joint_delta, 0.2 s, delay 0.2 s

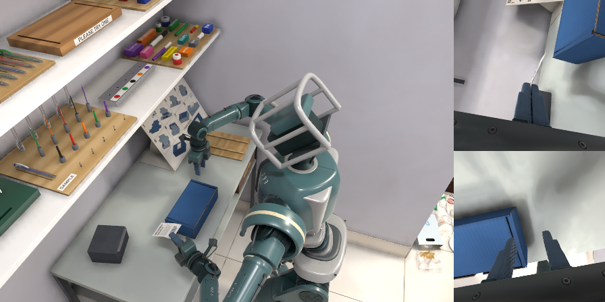R joints 80 39 -81 103 84 -94 65, 451 -145 875, 0 1 -100, -1 -100 -1, 40. L joints 48 81 -99 134 -70 -42 40, 402 202 881, 87 -48 -8, -10 -1 -100, 0. Torso joints 325. Base. Camera -53 819 1984, 27 -68 -68, -93 -36 -1

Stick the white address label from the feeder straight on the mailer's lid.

L512312487503645434301500 B500500500
